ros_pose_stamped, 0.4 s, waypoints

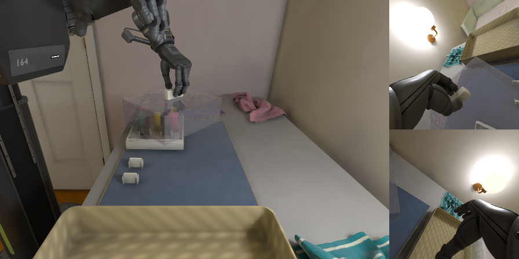R 503 -298 1134, 0 0 -100, 100 0 0, 81, tips 13 -10 103, 18 89 104, 3 90 105, -11 90 102, -24 88 86. L 513 -33 987, 4 -2 -100, -83 55 -4, 10, tips 12 -28 104, 20 -50 105, 5 -51 105, -9 -36 47, -18 -35 43. Base. Camera 630 -569 1143, -10 90 -43, 99 13 5
right_pose: {position: {x: 0.5025, y: -0.2983, z: 1.1338}, orientation: {x: -0.707, y: -0.707, z: 0.000, w: 0.002}}
right_gripper: {position: 0.0806}
right_thumb: {thumb_x: 0.0125, thumb_y: -0.0103, thumb_z: 0.1033}
right_index: {index_x: 0.0177, index_y: 0.0890, index_z: 0.1043}
right_middle: {middle_x: 0.0033, middle_y: 0.0896, middle_z: 0.1053}
right_ring: {ring_x: -0.0105, ring_y: 0.0899, ring_z: 0.1022}
right_little: {little_x: -0.0237, little_y: 0.0878, little_z: 0.0858}
left_pose: {position: {x: 0.5131, y: -0.0327, z: 0.9869}, orientation: {x: -0.474, y: 0.880, z: -0.019, w: 0.010}}
left_gripper: {position: 0.0102}
left_thumb: {thumb_x: 0.0124, thumb_y: -0.0275, thumb_z: 0.1040}
left_index: {index_x: 0.0199, index_y: -0.0501, index_z: 0.1051}
left_middle: {middle_x: 0.0051, middle_y: -0.0505, middle_z: 0.1050}
left_ring: {ring_x: -0.0085, ring_y: -0.0356, ring_z: 0.0471}
left_little: {little_x: -0.0183, little_y: -0.0350, little_z: 0.0430}
base: {forward: 0.0000, left: 0.0000, turn_left: 0.000}

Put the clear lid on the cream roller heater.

right_pose: {position: {x: 0.5023, y: -0.2984, z: 1.1340}, orientation: {x: -0.707, y: -0.707, z: 0.000, w: 0.001}}
left_pose: {position: {x: 0.4574, y: 0.0538, z: 0.9962}, orientation: {x: -0.677, y: 0.735, z: -0.011, w: 0.012}}
left_gripper: {position: 0.0000}
left_thumb: {thumb_x: 0.0145, thumb_y: -0.0424, thumb_z: 0.0992}
left_index: {index_x: 0.0187, index_y: -0.0435, index_z: 0.1031}
left_middle: {middle_x: 0.0051, middle_y: -0.0437, middle_z: 0.1022}
left_ring: {ring_x: -0.0088, ring_y: -0.0350, ring_z: 0.0476}
left_little: {little_x: -0.0180, little_y: -0.0351, little_z: 0.0432}
